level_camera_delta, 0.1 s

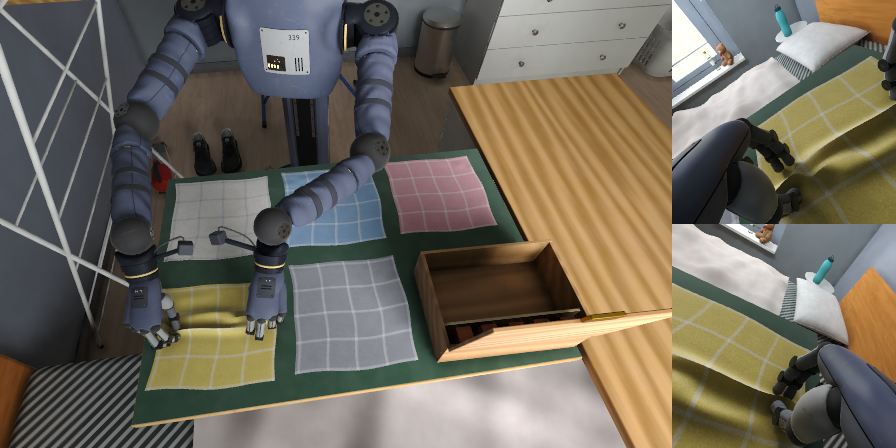R -337 786 283, 17 98 -6, -3 -6 -100, 7, tips 16 39 121, 23 60 123, 6 62 123, -9 40 62, -21 40 56. L -165 784 303, -18 98 -6, -3 5 100, 25, tips 15 -27 124, 24 -67 125, 6 -68 124, -10 -40 66, -21 -39 59. Base. Camera 799, 0 82 58, 100 0 0

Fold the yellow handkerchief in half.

R499506499500500500493t501510497i499493498m499492497r500500497l500500498 L500509500500500500475t502476492i499512496m500511496r500500497l500500497 B500500500
